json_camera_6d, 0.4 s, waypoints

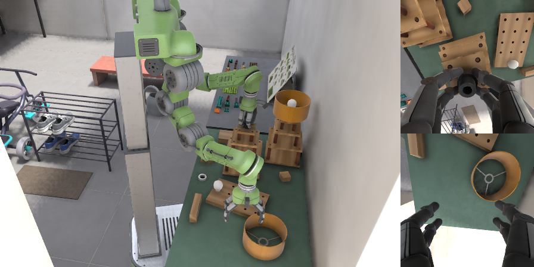R 158 303 1280, -1 81 59, 100 2 -2, 104, tips 18 -60 147, 18 60 147, -18 60 146, -18 -60 147. L 225 -49 1677, -1 80 60, -48 52 -71, 14, tips 19 14 145, 18 -15 146, -18 -16 146, -18 16 146. Base. Camera 1228, 1 -81 -59
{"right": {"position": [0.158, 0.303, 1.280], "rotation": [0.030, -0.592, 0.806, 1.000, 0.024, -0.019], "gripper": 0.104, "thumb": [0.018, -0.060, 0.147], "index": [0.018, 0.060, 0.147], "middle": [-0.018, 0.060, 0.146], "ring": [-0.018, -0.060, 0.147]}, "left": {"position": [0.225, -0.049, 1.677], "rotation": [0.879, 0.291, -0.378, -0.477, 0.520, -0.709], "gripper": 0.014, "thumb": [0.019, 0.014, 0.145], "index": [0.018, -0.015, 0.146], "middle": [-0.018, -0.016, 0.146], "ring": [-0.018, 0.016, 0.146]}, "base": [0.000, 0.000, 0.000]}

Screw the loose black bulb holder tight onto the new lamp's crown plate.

{"right": {"position": [0.159, 0.303, 1.281], "rotation": [0.030, -0.591, 0.806, 1.000, 0.025, -0.019], "gripper": 0.105, "thumb": [0.018, -0.061, 0.146], "index": [0.018, 0.060, 0.147], "middle": [-0.018, 0.060, 0.147], "ring": [-0.018, -0.060, 0.147]}, "left": {"position": [0.225, -0.050, 1.676], "rotation": [0.884, 0.287, -0.369, -0.467, 0.522, -0.714], "gripper": 0.021, "thumb": [0.019, 0.019, 0.145], "index": [0.018, -0.020, 0.146], "middle": [-0.018, -0.020, 0.146], "ring": [-0.018, 0.021, 0.146]}, "base": [0.000, 0.000, 0.000]}
